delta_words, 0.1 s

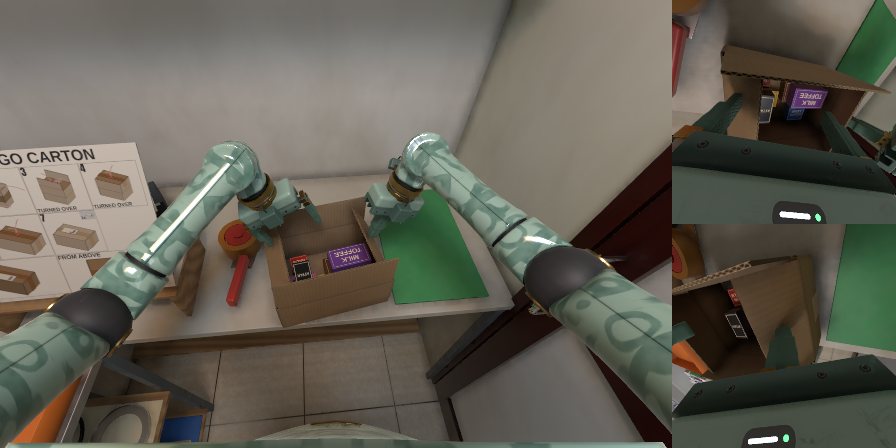R 85 526 414, -37 92 -11, 89 38 24, 0. L -96 505 403, 35 93 10, 90 -37 24, 110. Base. Head 0 50. Camera 689, 0 77 64, 100 0 0

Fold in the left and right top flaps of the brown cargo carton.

R left 18 down 17 near 4 tipnear 1 tipleft 2 L right 26 down 16 away 7 tipnear 1 tipleft 3 close 1 B500500500
